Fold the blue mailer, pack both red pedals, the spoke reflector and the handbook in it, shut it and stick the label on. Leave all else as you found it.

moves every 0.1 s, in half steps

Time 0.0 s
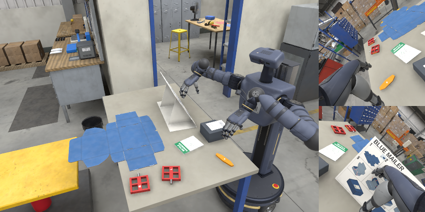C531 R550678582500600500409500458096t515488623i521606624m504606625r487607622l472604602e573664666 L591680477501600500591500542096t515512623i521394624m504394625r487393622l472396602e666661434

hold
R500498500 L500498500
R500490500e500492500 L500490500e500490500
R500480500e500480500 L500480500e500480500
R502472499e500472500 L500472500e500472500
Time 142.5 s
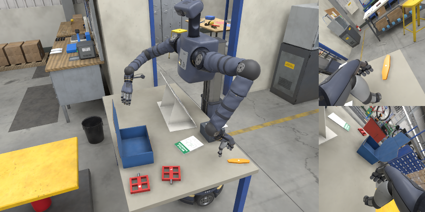C531 R441693592484598490507491401052t515513624i521580626m504580625r488581621l472583609e472641694 L584709473502600501420502440065t515494624i521413625m504414625r487413622l472411609e594591467

hold
hold
L515502497501488502500
L531502496501474502500
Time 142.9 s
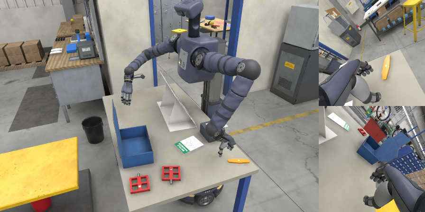C531 R441693592484598490507491401052t515513624i521580626m504580625r488581621l472583609e473641694 L585709472501600501422502437064t514493624i521413625m504414625r487413622l472411609e594590467

L538502492500468500500
L537504490500468500500
L535506491500470500500
L536504493500470500500
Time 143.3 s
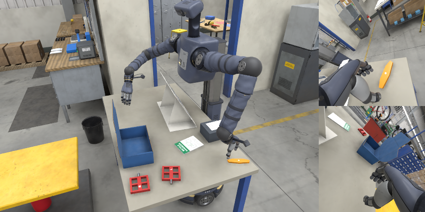C531 R441693592484598490507491401052t515513624i521580626m504580625r488581621l472583609e473641694 L593710470501600502439502421064t514493624i521413625m504414625r487413622l472411609e595589468

L536504493500468500500e525504510
L533504493500470500500e541512516
L521502496500482500500e532510513
hold
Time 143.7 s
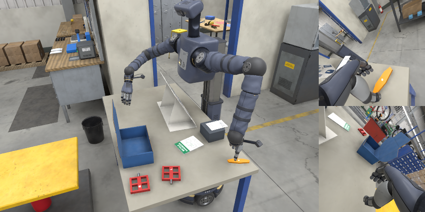C531 R441693592484598490507491401052t515513624i521580626m504580625r488581621l472583609e473641694 L599711469501600502456502410064t514493624i521413625m504414625r487413622l472411609e601590470

hold
hold
L498500501
hold
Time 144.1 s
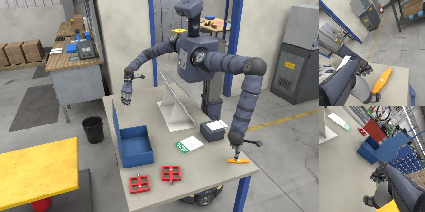C531 R440693592484598490507491401052t515513624i521580626m504580625r488581621l472583609e473641694 L599710469501600502456502410064t514493624i521413625m504414625r487413622l472411609e601590470

L503506501500492500500
L506516501500480500500e504514499
L507522500498470501500e510522501
L509524499498466501500e510524501
